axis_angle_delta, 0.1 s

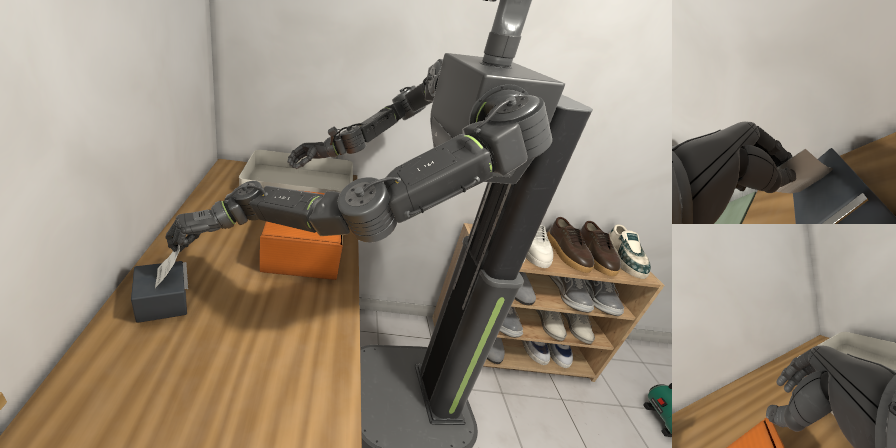R 480 -285 203, 66 48 -58, 58 -81 0, 25, tips 12 20 104, 17 58 105, 3 58 105, -10 58 102, -23 60 92. L 724 139 159, 44 14 -89, -85 -27 -46, 0, tips 13 -35 104, 20 -43 105, 6 -45 105, -8 -33 51, -17 -33 47. Base. Camera 461 880 704, -10 -85 -52, -99 5 11

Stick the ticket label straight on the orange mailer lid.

right position: 0.0 0.0 0.0; rotation: -0.73 0.66 -0.16 0.1; thumb: 0.0 0.0 0.0; index: 0.0 0.0 0.0; middle: 0.0 0.0 0.0; ring: 0.0 0.0 0.0; little: 0.0 0.0 0.0
left position: 0.3 0.1 4.4; rotation: -0.28 0.04 -0.96 0.1; thumb: 0.1 -1.0 -0.4; index: -0.2 0.7 -0.3; middle: -0.1 0.6 -0.3; ring: 0.0 0.0 -0.1; little: 0.0 0.0 -0.1
base: 0.0 0.0 0.0
